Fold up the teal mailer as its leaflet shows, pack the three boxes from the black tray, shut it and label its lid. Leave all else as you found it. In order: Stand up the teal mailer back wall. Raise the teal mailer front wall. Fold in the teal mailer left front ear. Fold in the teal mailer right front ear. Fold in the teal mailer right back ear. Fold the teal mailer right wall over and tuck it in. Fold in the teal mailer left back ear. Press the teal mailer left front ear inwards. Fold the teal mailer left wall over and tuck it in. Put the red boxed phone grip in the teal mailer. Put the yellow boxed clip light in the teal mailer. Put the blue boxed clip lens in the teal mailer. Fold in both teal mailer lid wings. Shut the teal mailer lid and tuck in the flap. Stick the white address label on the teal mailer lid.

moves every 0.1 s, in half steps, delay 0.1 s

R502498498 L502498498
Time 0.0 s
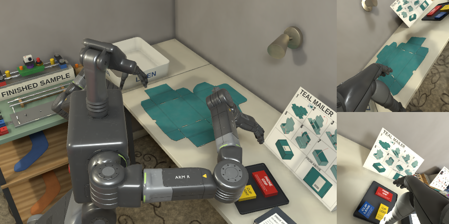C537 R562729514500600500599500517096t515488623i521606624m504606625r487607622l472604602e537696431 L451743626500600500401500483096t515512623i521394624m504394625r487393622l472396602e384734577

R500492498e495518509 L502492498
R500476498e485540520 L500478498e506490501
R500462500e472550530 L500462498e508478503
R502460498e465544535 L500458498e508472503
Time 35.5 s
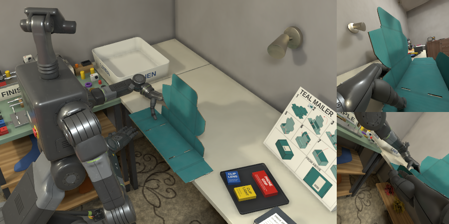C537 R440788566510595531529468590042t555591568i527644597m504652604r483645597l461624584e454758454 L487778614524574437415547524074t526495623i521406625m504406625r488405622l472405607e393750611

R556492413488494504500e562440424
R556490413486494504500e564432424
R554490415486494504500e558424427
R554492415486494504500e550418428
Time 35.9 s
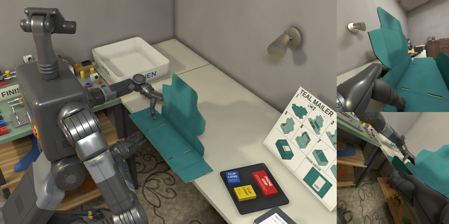C537 R449786550507597525526474593042t554591568i527644597m504652604r483645597l461624584e465747439 L487778614524574437415547524074t526495623i521406625m504406625r488405622l472405607e393750611

R552492414486494504500e544410429 Li501501501
R552492416486494504500e538406432
R554492415486494504500e531400437
R555492417488496502500e526396442
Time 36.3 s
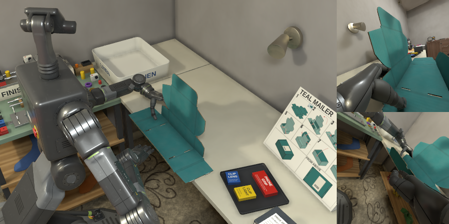C537 R460784531504599515523484596042t554591568i527644597m504652604r483645597l461624584e474730425 L487778614524574437415547524075t526495623i521405626m504406625r488405622l472405607e393750611

R554492415488496502500e518392443
R552492416486494504500e509396452
R555492417486494504500 Li501502500
R558492429486494504500
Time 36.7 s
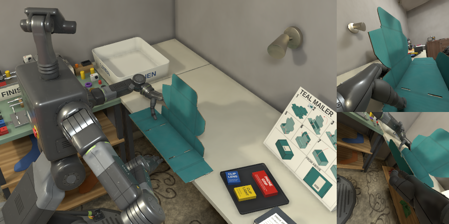C537 R470783514502600507519492598042t554591568i527644597m504652604r483645597l461624584e478709414 L487778614524574437415547524075t526495623i521405626m504406625r488405622l472405607e393750611

R565492446488494504500 Li501502500
R572486481488492502500
R575480515488488502500
R574474538486480502500
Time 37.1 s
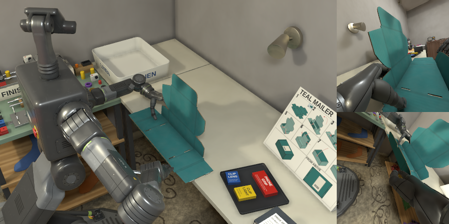C537 R482781503500600499515500599042t555591568i527644597m504652604r483645597l461624584e478696410 L487778614524574437415547524075t526495623i521406625m504406625r488405622l472405607e393750611

R571470546484474502500r499501500
R564468553482468501500r498499502
R555470559484464500500m500506493
R542474565486460500500m499507490r499500500
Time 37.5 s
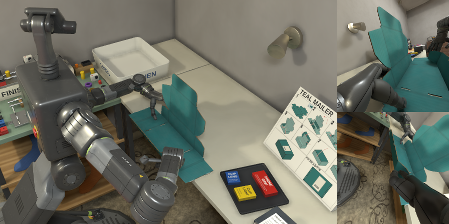C537 R496776510500599489499511599041t554591568i527644597m505651605r482645598l461624584e486702419 L487778614524574437415547524075t526496623i521406625m504406625r488405622l472405607e393750611

R530478568486458498500r501501498
R512482567488458498500m498507490
R497488563487460496500m499507490
R474496556489464496500m500507490
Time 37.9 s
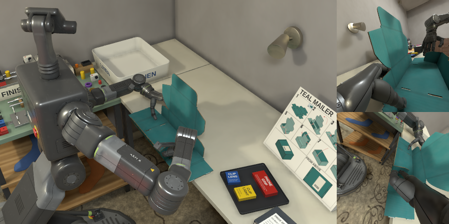C537 R502771522505598481473520594044t555591568i527643597m504655600r482644598l461624584e496708434 L487778614524574437415547524075t526496623i521406625m504406625r488405622l472405607e393750611

R461504548489470496500i501501497m501499500e526514565
R466504531493480497500i501502496m501495507
R488502512498494498500i502503495m501495507
R518498485504512501500
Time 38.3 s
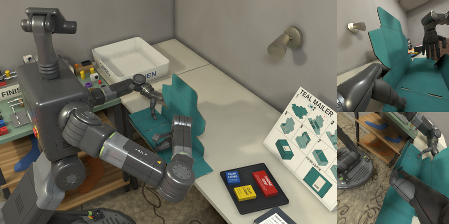C537 R497771531513596476454527585044t554591568i526643596m504657598r482645597l461624584e501711447 L487778614523574437415547524075t526495623i521406625m504406625r488405622l472405607e393750611

R539496462509526505500i502501500
R537502446511534504500i501495507m500501498
R527510439513536506500i500494509
R537522438522522509500i499497503
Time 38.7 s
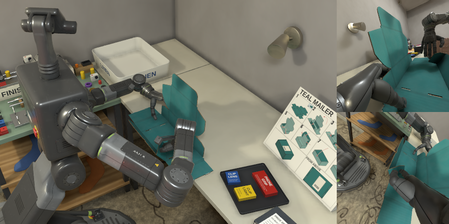C537 R501771525508598479466522591043t555591568i528645595m504653603r482645597l461624584e498709438 L487778614523574437415547524075t526496623i521406625m504406625r488405622l472405607e393750611

R556526441527506508500i499501498m500503496
R550520458521500505500
hold
Ri500501499
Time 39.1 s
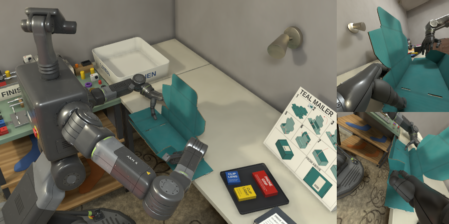C537 R509775514502600493474507596041t554591568i527642598m504652604r482645597l461624584e491706426 L487778614524574437415547524075t526496623i521406625m504406625r488405622l472405607e393750611

hold
hold
R540514486513494504500
R579526476525488506500
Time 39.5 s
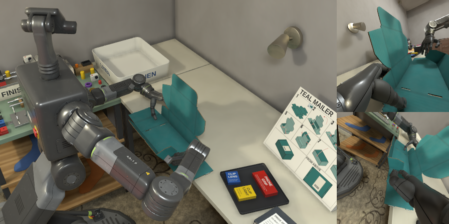C537 R509775514501600494474506596042t554591568i527643597m504653603r482645597l461624584e491706426 L487778614524574437415547524075t526496623i521406625m504406625r488405622l472405607e393750611

R610530492525490508500
R613522524517492506500
R614516546510494503500e543542597
R609514553506496501500e545532611
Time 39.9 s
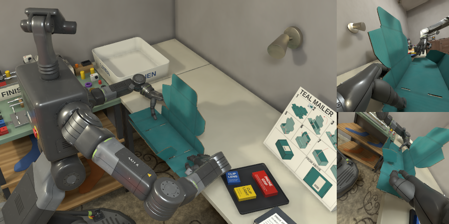C537 R527780513496600508468491594042t555591568i527643597m504653603r482645597l461624584e493712432 L487778614524575438415547524075t526496623i521406625m504406625r488405622l472405607e393750611

R600514558504498501500e542524619
R580512565504498501500e536518620
R529506562
R481500551495500497500
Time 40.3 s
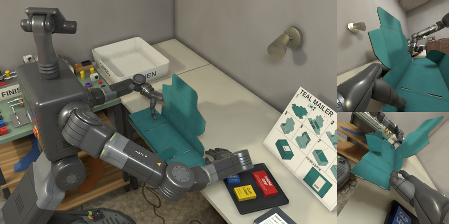C537 R545782524494599513466486593042t554591568i527643597m504653603r482645597l461624584e501717454 L487778614523574437415547524075t526496623i521406625m504406625r488405622l472405607e393750611

R447494514489504496500
R434488479487506494500
R426484464485508494500
R422482475485508494500
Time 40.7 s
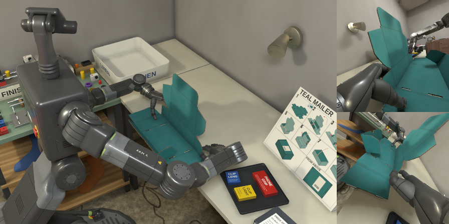C537 R539781528497600508467491594042t555591568i527643596m504653603r482645597l461624584e500716450 L487778615523574437415547524075t526496623i521406625m504406625r488405622l472405607e393750611

R418480492483510494500i501500501e490466447
R416480508481510495500i502499502e497468468
R419478528477514497500i503499502
R423480542475520498500i504499501 Li500501500
